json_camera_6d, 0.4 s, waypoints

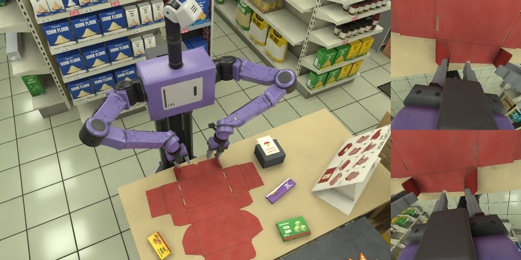R -62 162 1545, 27 55 79, -92 39 3, 45. L 88 129 1574, -23 68 69, -93 6 -37, 41. Base. Camera 2181, -1 -64 -77
{"right": {"position": [-0.062, 0.162, 1.545], "rotation": [0.294, 0.734, -0.612, -0.918, 0.395, 0.033], "gripper": 0.045}, "left": {"position": [0.088, 0.129, 1.574], "rotation": [0.290, 0.730, -0.619, -0.928, 0.057, -0.367], "gripper": 0.041}, "base": [0.000, 0.000, 0.000]}

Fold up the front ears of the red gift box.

{"right": {"position": [-0.047, 0.174, 1.568], "rotation": [0.294, 0.730, -0.617, -0.876, 0.464, 0.131], "gripper": 0.038}, "left": {"position": [0.069, 0.146, 1.587], "rotation": [0.289, 0.739, -0.609, -0.888, -0.030, -0.459], "gripper": 0.040}, "base": [0.000, 0.000, 0.000]}
